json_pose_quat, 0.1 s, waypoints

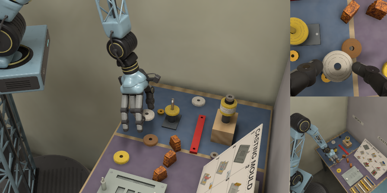R 533 -169 960, 25 -21 -95, -56 -83 3, 49, tips 0 -39 176, 30 105 171, 0 33 178, -30 105 171. Camera 404 -1133 1842, 10 76 -64, 99 -14 -1
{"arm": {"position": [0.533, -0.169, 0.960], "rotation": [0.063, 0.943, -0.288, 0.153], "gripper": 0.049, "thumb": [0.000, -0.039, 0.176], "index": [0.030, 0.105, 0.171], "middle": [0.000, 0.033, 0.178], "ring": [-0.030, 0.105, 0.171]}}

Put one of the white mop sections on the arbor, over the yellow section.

{"arm": {"position": [0.552, -0.161, 0.976], "rotation": [0.054, 0.957, -0.237, 0.156], "gripper": 0.034, "thumb": [0.000, -0.032, 0.175], "middle": [0.000, 0.023, 0.176]}}
